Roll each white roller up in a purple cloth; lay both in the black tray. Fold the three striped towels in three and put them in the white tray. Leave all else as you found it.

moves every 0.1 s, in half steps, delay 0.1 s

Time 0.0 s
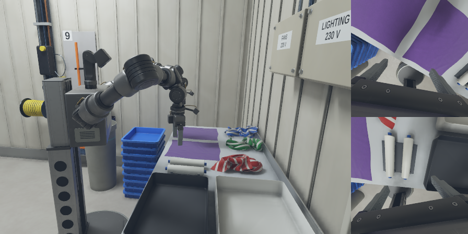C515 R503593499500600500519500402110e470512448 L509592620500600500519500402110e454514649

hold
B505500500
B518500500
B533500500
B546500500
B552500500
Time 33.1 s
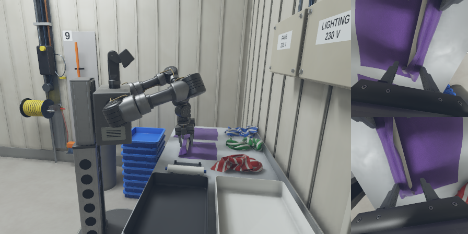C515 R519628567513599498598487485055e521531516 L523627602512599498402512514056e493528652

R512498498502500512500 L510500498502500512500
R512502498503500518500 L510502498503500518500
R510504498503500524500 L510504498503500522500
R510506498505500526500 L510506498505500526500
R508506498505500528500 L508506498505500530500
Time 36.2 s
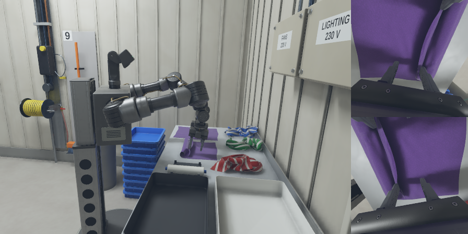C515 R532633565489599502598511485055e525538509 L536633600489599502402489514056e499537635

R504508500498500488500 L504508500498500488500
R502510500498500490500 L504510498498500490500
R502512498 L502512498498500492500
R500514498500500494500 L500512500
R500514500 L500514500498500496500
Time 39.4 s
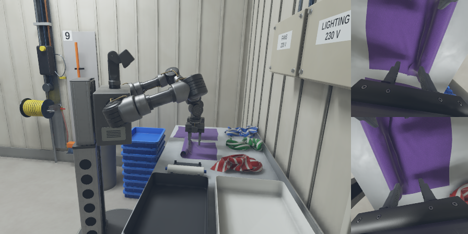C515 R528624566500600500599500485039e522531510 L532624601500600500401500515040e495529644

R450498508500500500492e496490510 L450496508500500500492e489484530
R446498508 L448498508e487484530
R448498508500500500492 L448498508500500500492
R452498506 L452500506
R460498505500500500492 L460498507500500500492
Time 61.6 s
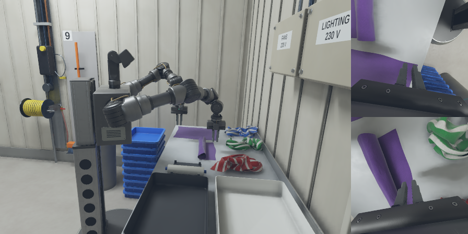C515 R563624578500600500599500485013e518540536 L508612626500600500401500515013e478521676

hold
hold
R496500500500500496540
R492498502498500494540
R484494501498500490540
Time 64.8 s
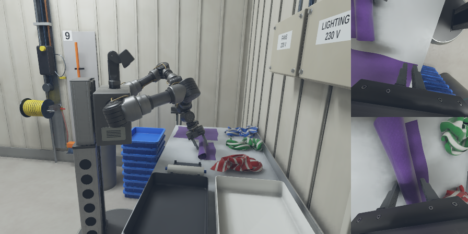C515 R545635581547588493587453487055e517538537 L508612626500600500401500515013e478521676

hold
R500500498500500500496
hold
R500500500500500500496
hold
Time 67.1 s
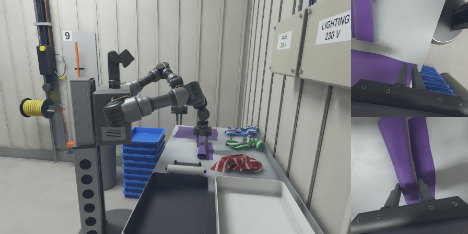C515 R544635581495600501599505485044e521543528 L508612626500600500401500515013e478521676

R496498500505500536500
R496500500505500534500
R496500500505500534500
R496498500505500532500
R496500502505500528500e482528547
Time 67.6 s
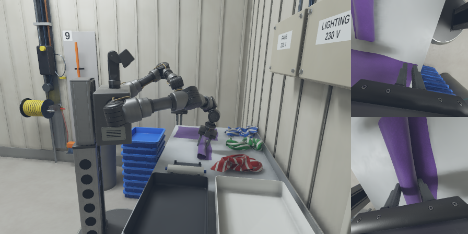C515 R543635581464593505592537486044e519550538 L508612626500600500401500515013e478521676

R496498502505500524500
R496498502503500520500
R498498500502500512500
hold
hold
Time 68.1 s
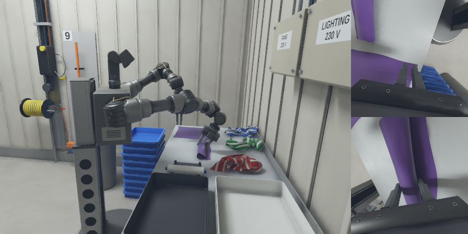C515 R542634581451587507586549487044e516555544 L508612626500600500401500515013e478521676

hold
hold
R500500500500500502510
R500500500500500502509
R500500500500500500500
hold
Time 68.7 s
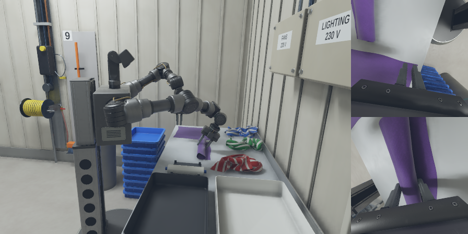C515 R542634581451587507586550487053e516555544 L508612626500600500401500515013e478521676

hold
hold
hold
hold
R500500500500500496500
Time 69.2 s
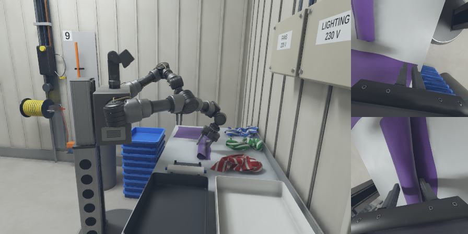C515 R542634581451587507586550487053e516555544 L508612626500600500401500515013e478521676

R500500500498500486500
R500502500497500478500
R500500498495500474500
R500500498495500472500
R500498500495500468500e518466445
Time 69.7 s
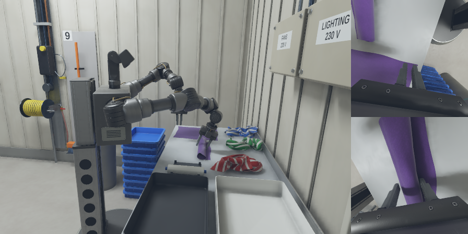C515 R542635581467594505593533486053e520550536 L508612626500600500401500515013e478521676

R502498500493500464500
R502498500493500462500
R500498502495500462500
R500498500495500462500
R502500500493500462500
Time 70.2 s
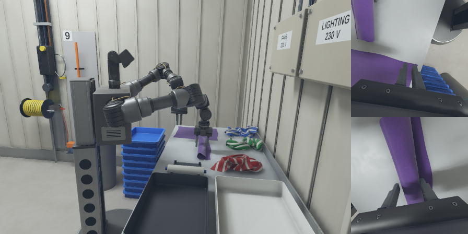C515 R543635581500600500599500485053e522543528 L508612626500600500401500515013e478521676

R502500498493500462500
R500500500495500462500
R500498500495500464500
R500498500495500466500
R502500500495500468500
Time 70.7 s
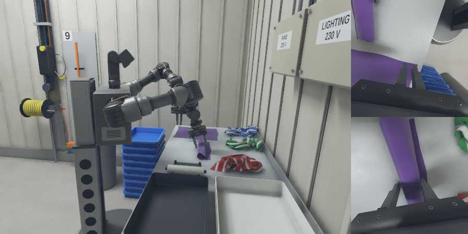C515 R543634581532595496593467486053e520540531 L508612626500600500401500515013e478521676

R502500500495500470500
R500500500495500474500
R500500500497500482500
R500500500498500492500
hold
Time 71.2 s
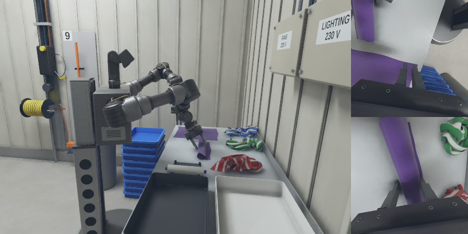C515 R543634581550586493585450487053e517540538 L508612626500600500401500515013e478521676

hold
R500500498500500500496
hold
hold
R500500500500500500496
hold
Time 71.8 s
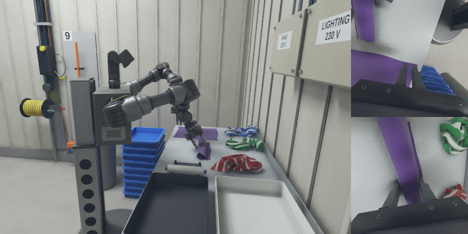C515 R543634581550586493585450487045e517540538 L508612626500600500401500515013e478521676

R500500500500500500496
hold
R498500500500500500496
hold
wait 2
R500500500502500510500
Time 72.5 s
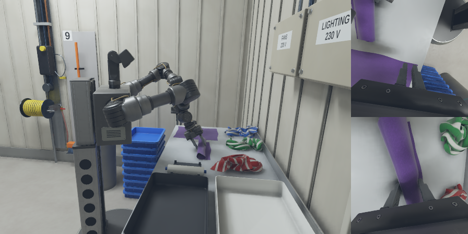C515 R543634581550586493585449487045e517540538 L508612626500600500401500515013e478521676

R498500500503500518500
R498498500503500526500
R498498500505500530500e511496470
R498498502505500532500
R498498500507500534500
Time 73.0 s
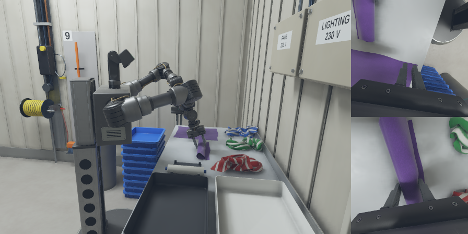C515 R543634581529595496594470486045e520540531 L508612626500600500401500515013e478521676

R496498500507500536500
R498498500507500538500
R496500502505500538500
R496498502507500538500
R496498500507500538500
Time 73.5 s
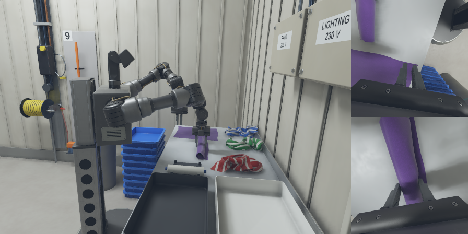C515 R542634582496600501599504485045e522544528 L508612626500600500401500515013e478521676

R498500498505500538500
R498500498505500536500
R496498500505500536500
R496500502505500534500
R496500504505500530500e478522555
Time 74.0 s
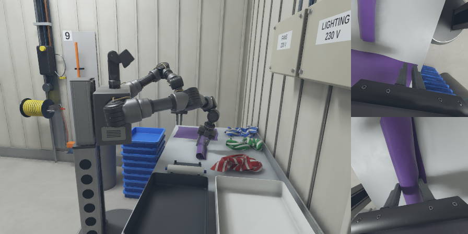C515 R541635581463593505592537486045e519551538 L508612626500600500401500515013e478521676

R498498504505500524500
R498498500503500522500e489514522
hold
R498498498500500506500
hold
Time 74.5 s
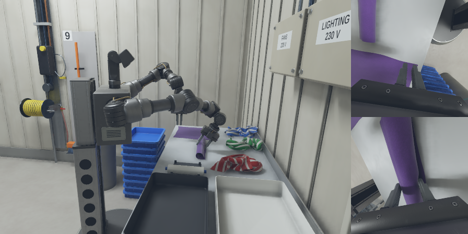C515 R541634582450586507585551487045e517554543 L508612626500600500401500515013e478521676

hold
hold
R500500498500500500510
R500500498500500500508
hold
hold
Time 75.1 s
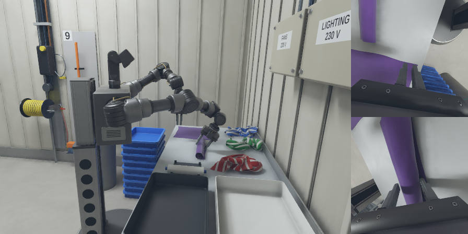C515 R541634581449586507585551487053e517554543 L508612626500600500401500515013e478521676

hold
hold
R500502500500500496500
R500502500498500486500
R500502500497500478500
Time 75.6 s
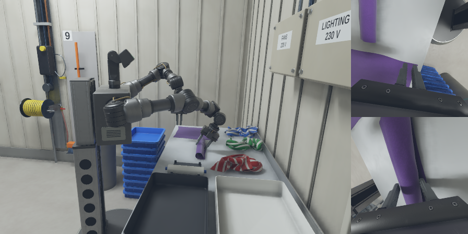C515 R541635582453588507587548487052e517553542 L508612626500600500401500515013e478521676

R500500498495500474500
R500498498495500470500
R500498500495500466500
R502498500495500464500
R502498500495500462500
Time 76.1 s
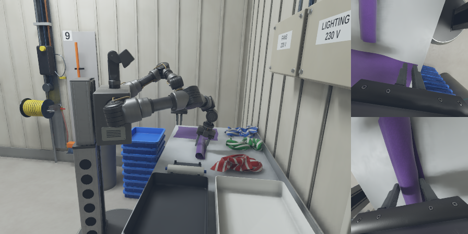C515 R541635581479598503597521485053e521546530 L508612626500600500401500515013e478521676

R502498502495500462500
R500500502493500460500
R502500500493500460500
R502500498493500462500
R502498498493500462500
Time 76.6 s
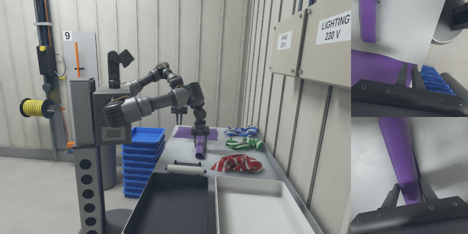C515 R542635581513599498598486485053e521541528 L508612626500600500401500515013e478521676

R500500500493500464500
R500500502495500466500
R500500500495500468500
R500498500495500470500
R500498498495500474500
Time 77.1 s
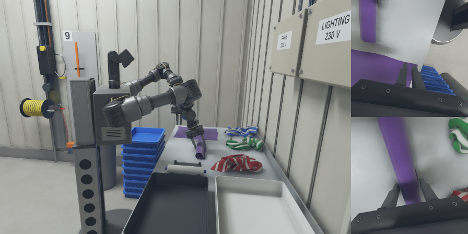C515 R542634582542590494589457486053e518540535 L508612626500600500401500515013e478521676

R500500500497500482500
hold
R500500500500500498500
hold
R500500498
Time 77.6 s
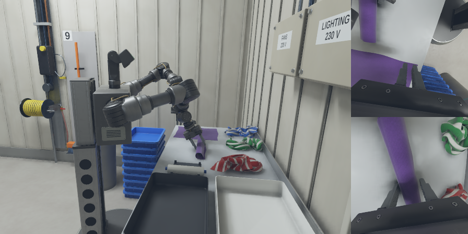C515 R542634582550587493586450487053e517540538 L508612626500600500401500515013e478521676

R500500500500500500496
R500500500
hold
R500500500500500500496
hold
R500500500500500500496
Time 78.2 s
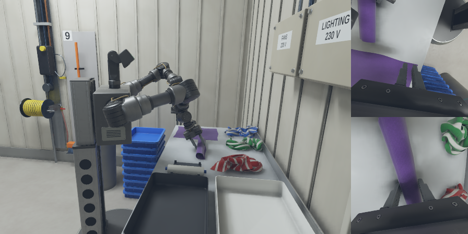C515 R542634582550587493586450487045e517540538 L508612626500600500401500515013e478521676

hold
R500500500500500500496
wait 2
R498500500502500508500
R498500500503500518500
R498500498503500526500
R498500500505500530500
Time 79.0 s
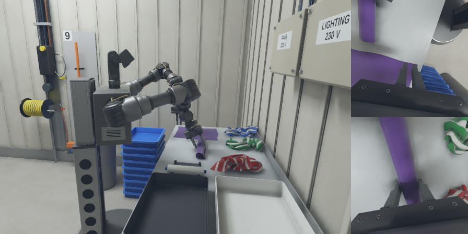C515 R542634581540591494590459486044e518540534 L508612626500600500401500515013e478521676

R498498500505500532500
R496498500507500534500
R496500500507500536500e509504478
R498500500507500538500
R498498500505500538500
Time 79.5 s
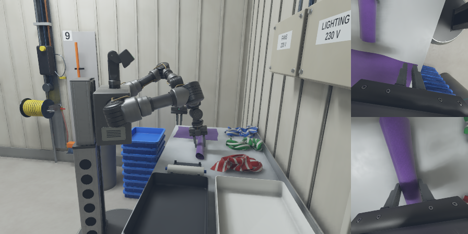C515 R541634581510600499598490485044e521541528 L508612626500600500401500515013e478521676

R496500500507500538500
R496500502507500538500
R496500500507500538500
R496502500505500538500
R498502500505500536500
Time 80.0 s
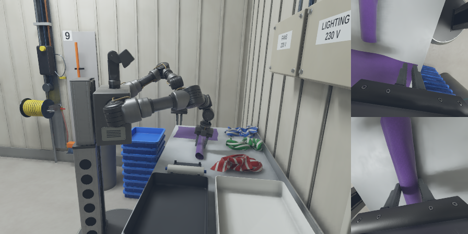C515 R540634581475597504596525486044e521547530 L508612626500600500401500515013e478521676

R496502502505500532500
R496502502505500530500e478524553
R498502500503500526500
R498500500501500522500
hold
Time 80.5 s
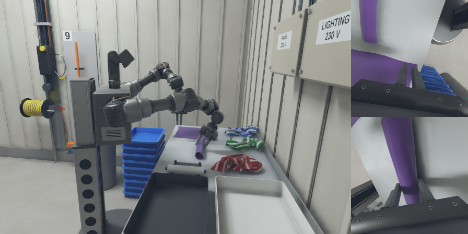C515 R540634582451587508586550487044e517554543 L508612626500600500401500515013e478521676

R498502500500500504500
hold
hold
hold
R498494498500500500504
R498484498
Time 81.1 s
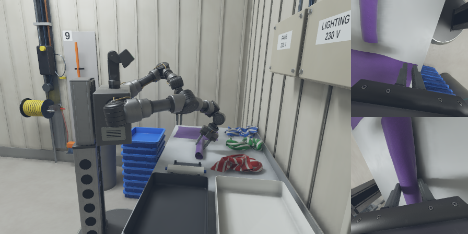C515 R540634582450586508585551487044e517554543 L508612626500600500401500515013e478521676

R498472498
R494462498
R494456498
R494456496
R490458492
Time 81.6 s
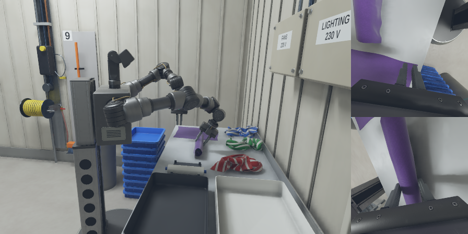C515 R539626581450586508585551487044e517547541 L508612626500600500401500515013e478521676

R486460486e507458466
R483460477e510452452
R479458471e512452442
R479460469
R479464471
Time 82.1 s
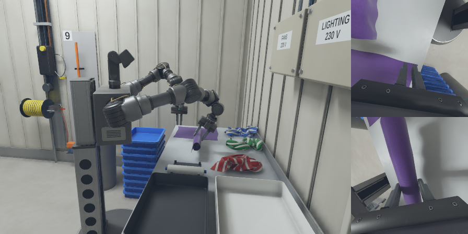C515 R535616577450586508585551487044e519536529 L508612626500600500401500515013e478521676

R483474477
R489480484
hold
R498496496
hold
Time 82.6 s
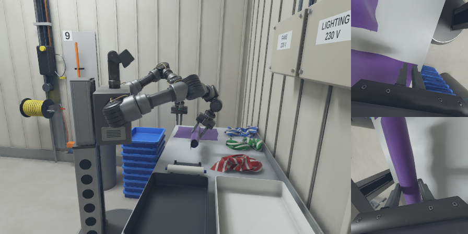C515 R532611572450586508585551487044e520533523 L508612626500600500401500515013e478521676

hold
hold
hold
hold
B500500498
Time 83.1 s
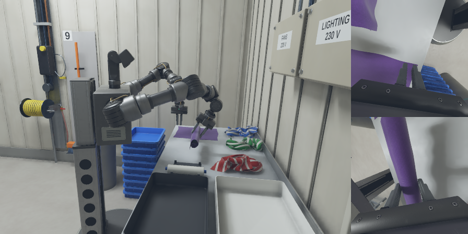C515 R532611572450586508585551487044e520533523 L508612626500600500401500515013e478521676

B500500495
B500500493
B500500491
B500500489
B500500487
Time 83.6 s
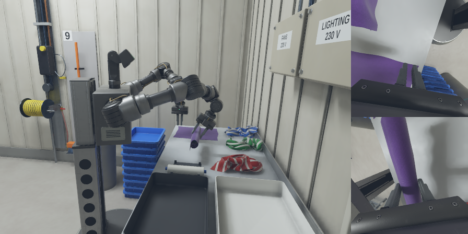C515 R533612569450586509585551485044e519533520 L509612624500600500401500517013e481521674

B500500485
B500500484
B500500484
B500500483
B500500483
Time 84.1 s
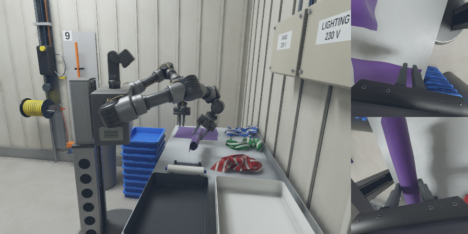C515 R533612562450586512584551481044e517533513 L513612618500600500403500522013e488521669

B500500483
B500500483
B500500483
B500500485
B500500487
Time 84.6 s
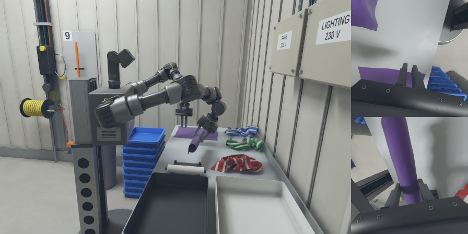C515 R533612553451586515582551475044e514533506 L516612611500600500404500529013e494521664

B500500488
B500500489
B500500491
B500500494
B500500496
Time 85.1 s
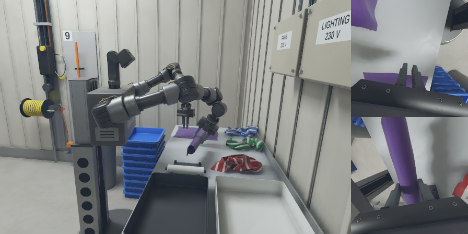C515 R533612548452586517581551472044e512533502 L518612606500600500405500532013e498521660

hold
B500500499
B500500497
B500500495
B500500492
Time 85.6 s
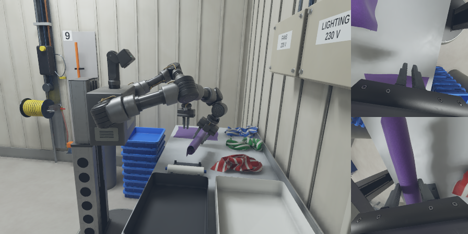C515 R532612547452586517581551471044e511533501 L519612605500600500406500533013e499521659

B500500490
B500500488
B500500486
B500500485
B500500484
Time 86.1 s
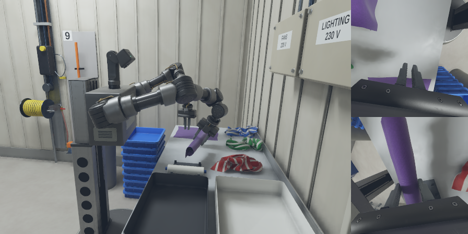C515 R532611542453586519580551468044e508533496 L521612600500600500407500537013e504521655

B500500484
B500500483
B500500482
B500500483
B500500484
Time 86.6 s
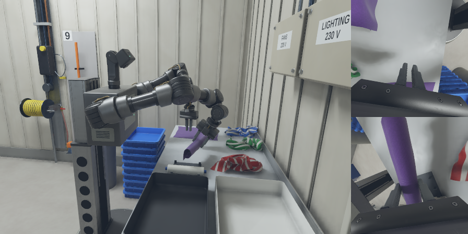C515 R530611533454586522578551463044e504533490 L523612593500600500410500543013e510521648

B500500485
B500500485
B500500487
B500500489
B500500491
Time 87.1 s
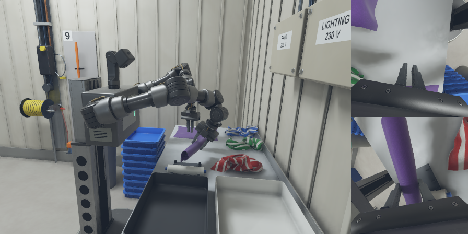C515 R529612527455586525575551459044e501533485 L525612586500600500412500548013e514521643

B500500494
B500500496
hold
B500500498
B500500497
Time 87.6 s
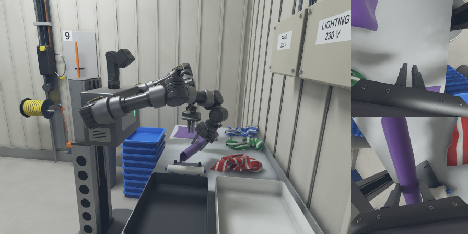C515 R528612524456586526575551457044e499533483 L525612584500600500413500550013e515521641

B500500495
B500500493
B500500491
B500500488
B500500487
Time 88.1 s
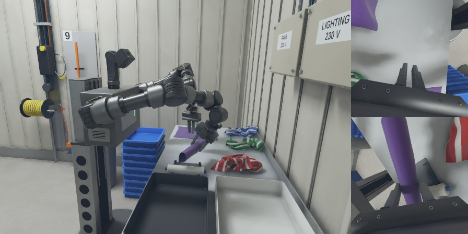C515 R527612521457586527574551455044e497533480 L526612581500600500414500552013e518521638

B500500485
B500500484
B500500483
B500500483
B500500483
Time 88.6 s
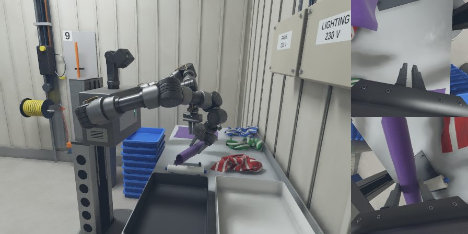C515 R525612514458586529571551451044e492533475 L527612574500600500418500557013e522521631

B500500483
B500500483
B500500484
B500500486
B500500487
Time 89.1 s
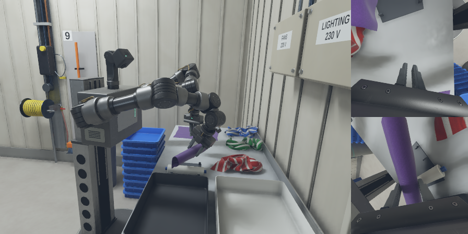C515 R522612507460586532568551447044e487533470 L528612566500600500421500562013e526521623

B500500488
B500500490
B500500493
B500500495
hold
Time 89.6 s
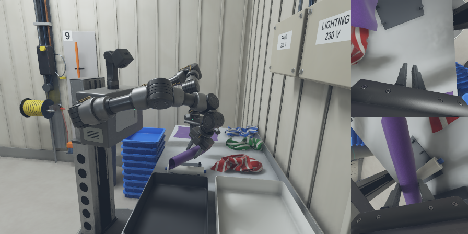C515 R520612502461586533566551444044e484533467 L528612562500600500423500564013e529521619

B500500499
B500500498
B500500496
B500500493
B500500491
